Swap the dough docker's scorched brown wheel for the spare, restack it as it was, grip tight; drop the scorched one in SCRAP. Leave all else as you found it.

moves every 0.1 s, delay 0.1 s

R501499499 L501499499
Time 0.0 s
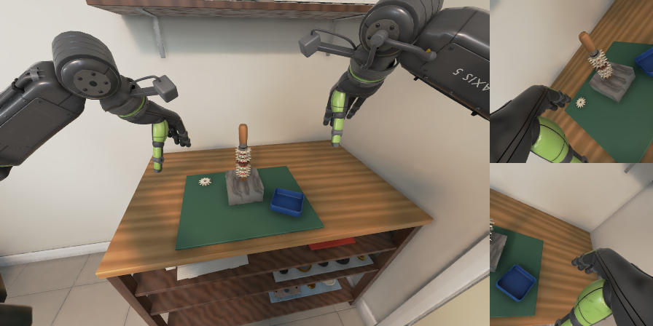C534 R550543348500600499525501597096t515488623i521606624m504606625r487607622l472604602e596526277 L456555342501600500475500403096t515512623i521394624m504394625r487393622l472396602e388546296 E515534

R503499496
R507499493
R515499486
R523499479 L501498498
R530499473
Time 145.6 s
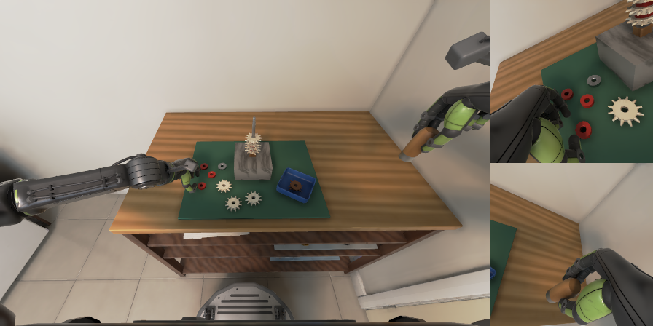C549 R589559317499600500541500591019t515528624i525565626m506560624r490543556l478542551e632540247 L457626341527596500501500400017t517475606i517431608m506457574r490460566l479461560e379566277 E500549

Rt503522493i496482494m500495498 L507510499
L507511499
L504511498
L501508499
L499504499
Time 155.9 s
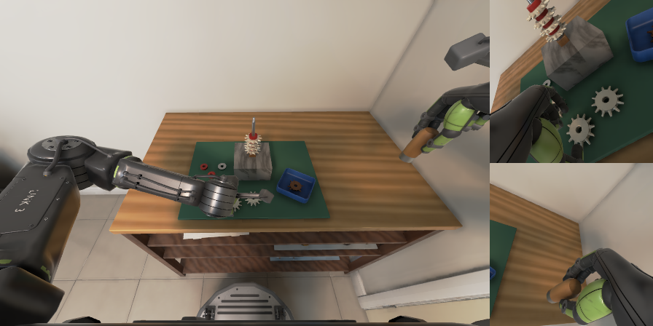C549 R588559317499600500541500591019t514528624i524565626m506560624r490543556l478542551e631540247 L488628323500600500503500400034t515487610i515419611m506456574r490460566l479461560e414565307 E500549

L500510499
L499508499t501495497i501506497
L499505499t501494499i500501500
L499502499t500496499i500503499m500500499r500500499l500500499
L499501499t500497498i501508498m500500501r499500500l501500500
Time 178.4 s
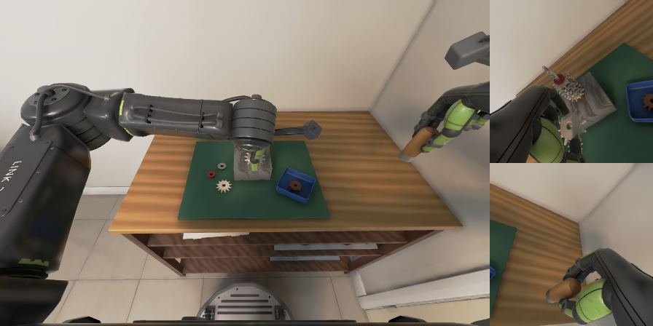C549 R588559317499600500541500591019t515528624i524565626m507561624r490543556l478542551e631540247 L505586333500600500503500400025t516480607i516426607m506455563r490457556l478458551e429541312 E500549

L497459527500501500500
L497469536e504486498
L497478543e506490499
L497488544e509496501
L497496539
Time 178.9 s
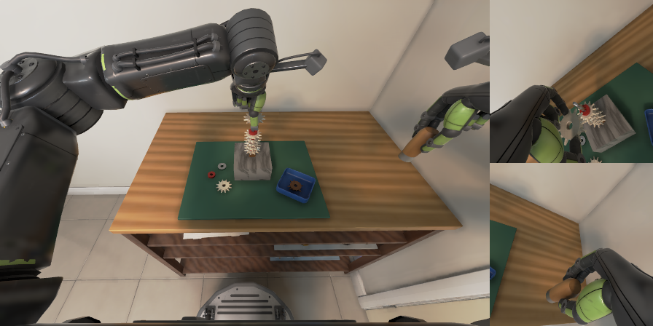C549 R588559317499600500541500591019t515528624i524565626m507561624r490543556l478542551e631540247 L504566349500600500501500400025t516480607i516426607m506455563r490457556l478458551e430532310 E500549

L497500528
L497500517501500500500
L498499507
hold
hold
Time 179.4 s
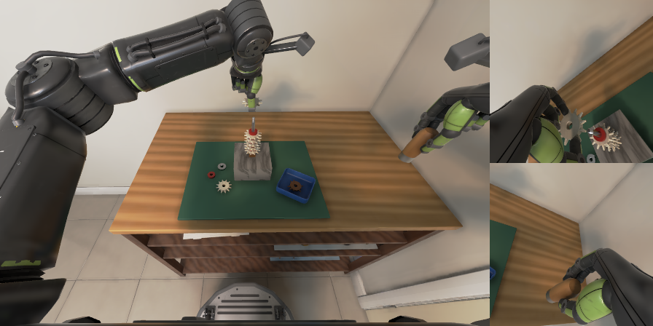C549 R588559317499600500541500591019t515528624i524565626m507561624r490543556l478542551e631541247 L503566363500600500501500400025t516480607i516426607m506455563r490457556l478458551e433533311 E500549

hold
L500505499500497500500
L501511499500493500500
L502517498500489500500
L503521498500486500500
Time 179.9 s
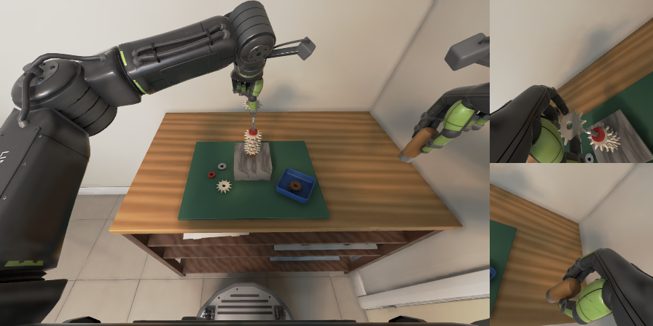C549 R588559317499600500541500591019t515528624i524565626m507561624r490543556l478542551e631541247 L504568363500600500506500400025t516480607i516426607m506455563r490457556l478458551e434534311 E500549

L502519498500490500500
L500513498501495500500
L499510498
L499509498
L499510499e502503501
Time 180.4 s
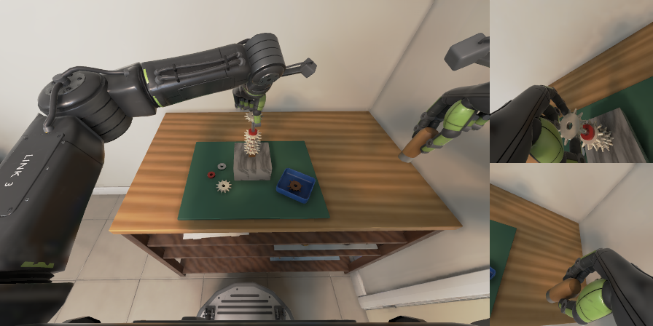C549 R588559317499600500541500591019t515528624i524565626m507561624r490543556l478542551e631540247 L505578363500600500521500402025t516480607i516426607m506455563r490457556l478458551e437539312 E500549

L499513499e499503500
L499516499
Rt503522493i497483494m499495498 L499518499
L498516499
L498513499
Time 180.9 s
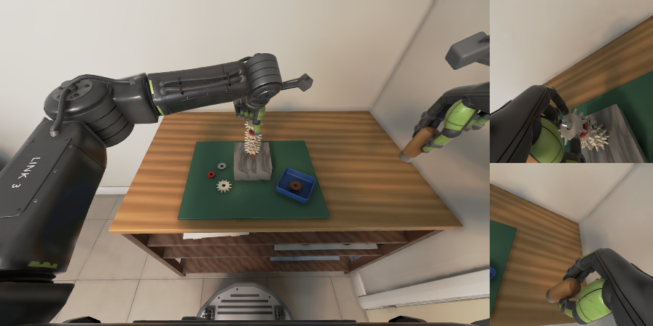C549 R588559317499600500541500591019t515528624i524565626m506560624r490543556l478542551e631540247 L505586363500600500521500402025t516480607i516426607m506455563r490457556l478458551e437542313 E500549

Lt500496500i500503500m500500502r500501502l500501501
Lt499502502i499498502m500501508r500501504l501501503
L499498498t499506503i499494503m500500508r500502508l501502507
L499498499t499508503i499494503m500500510l500501505
L499497499t499507502i499494502m500500507r500501504
